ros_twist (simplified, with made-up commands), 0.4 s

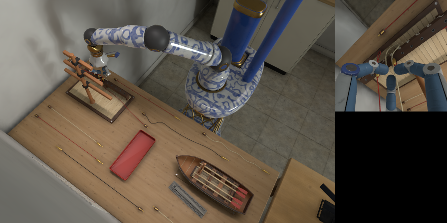R 331 -501 126, 1 0 -100, 94 33 0, 13, tips 0 -14 133, 13 8 133, -13 7 133. Base. Camera 813 163 1152, -42 -22 -88, -55 83 6

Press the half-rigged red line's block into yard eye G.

twist: {linear: {x: -0.138, y: -0.001, z: 0.055}, angular: {x: 0.00, y: 0.00, z: 0.00}}
gripper: {position: 0.012}
thumb: {thumb_x: 0.000, thumb_y: 0.000, thumb_z: 0.000}
index: {index_x: 0.000, index_y: 0.000, index_z: 0.000}
middle: {middle_x: 0.000, middle_y: 0.000, middle_z: 0.000}
cmd_vel: {linear: {x: 0.000, y: 0.000}, angular: {z: 0.000}}
